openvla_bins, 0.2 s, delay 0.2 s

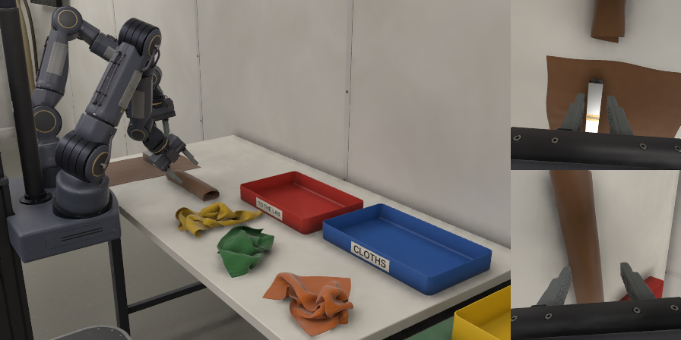R -222 2 1944, 55 60 58, 62 -76 19, 67. L -326 -109 2110, 10 92 38, -83 29 -48, 30. Base. Camera 1504, -2 -94 -33

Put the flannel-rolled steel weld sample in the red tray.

130 128 130 114 121 149 156 128 128 128 128 128 128 71 128 128 128
